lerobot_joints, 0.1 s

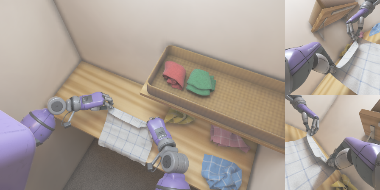R joints 27 20 -17 96 62 -43 -42, 517 -63 911, 36 37 -86, 59 62 52, 0, tips 17 44 124, 22 54 127, 5 46 124, -12 47 122. L joints 27 27 -12 93 77 -45 -53, 520 136 911, 35 -38 -86, -59 62 -52, 0, tips 12 -41 125, 17 -52 126, 3 -50 125, -13 -47 122. Torso joints 505. Base. Camera 232 -213 1748, 42 26 -87, 44 -90 -5
{"right_j1.pos": 27.1, "right_j2.pos": 20.4, "right_j3.pos": -17.5, "right_j4.pos": 96.5, "right_j5.pos": 62.0, "right_j6.pos": -42.6, "right_j7.pos": -41.7, "right_grip.pos": 0, "right_thumb_x.pos": 16.8, "right_thumb_y.pos": 44.5, "right_thumb_z.pos": 123.8, "right_index_x.pos": 22.1, "right_index_y.pos": 54.1, "right_index_z.pos": 126.7, "right_middle_x.pos": 4.8, "right_middle_y.pos": 46.4, "right_middle_z.pos": 124.2, "right_ring_x.pos": -12.5, "right_ring_y.pos": 47.3, "right_ring_z.pos": 122.1, "left_j1.pos": 26.5, "left_j2.pos": 27.4, "left_j3.pos": -12.0, "left_j4.pos": 92.8, "left_j5.pos": 77.2, "left_j6.pos": -45.4, "left_j7.pos": -52.6, "left_grip.pos": 0, "left_thumb_x.pos": 11.9, "left_thumb_y.pos": -41.4, "left_thumb_z.pos": 125.1, "left_index_x.pos": 17.0, "left_index_y.pos": -52.1, "left_index_z.pos": 125.8, "left_middle_x.pos": 3.1, "left_middle_y.pos": -49.7, "left_middle_z.pos": 125.3, "left_ring_x.pos": -12.7, "left_ring_y.pos": -46.8, "left_ring_z.pos": 122.0, "t1.pos": 505.0, "forward.pos": 0.0, "left.pos": 0.0, "turn_left.pos": 0.0}

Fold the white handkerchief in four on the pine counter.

{"right_j1.pos": 28.7, "right_j2.pos": 20.0, "right_j3.pos": -17.7, "right_j4.pos": 94.4, "right_j5.pos": 62.3, "right_j6.pos": -42.6, "right_j7.pos": -42.1, "right_grip.pos": 1, "right_thumb_x.pos": 21.7, "right_thumb_y.pos": 85.5, "right_thumb_z.pos": 96.1, "right_index_x.pos": 18.0, "right_index_y.pos": 22.9, "right_index_z.pos": 110.1, "right_middle_x.pos": 5.0, "right_middle_y.pos": 36.2, "right_middle_z.pos": 117.9, "right_ring_x.pos": -12.5, "right_ring_y.pos": 47.2, "right_ring_z.pos": 122.1, "left_j1.pos": 28.4, "left_j2.pos": 26.8, "left_j3.pos": -12.5, "left_j4.pos": 90.5, "left_j5.pos": 77.1, "left_j6.pos": -45.6, "left_j7.pos": -52.9, "left_grip.pos": 0, "left_thumb_x.pos": 17.1, "left_thumb_y.pos": -67.1, "left_thumb_z.pos": 114.8, "left_index_x.pos": 19.2, "left_index_y.pos": -36.0, "left_index_z.pos": 119.8, "left_middle_x.pos": 4.1, "left_middle_y.pos": -43.9, "left_middle_z.pos": 122.3, "left_ring_x.pos": -12.7, "left_ring_y.pos": -47.5, "left_ring_z.pos": 121.9, "t1.pos": 504.9, "forward.pos": -0.2, "left.pos": 0.0, "turn_left.pos": 0.0}
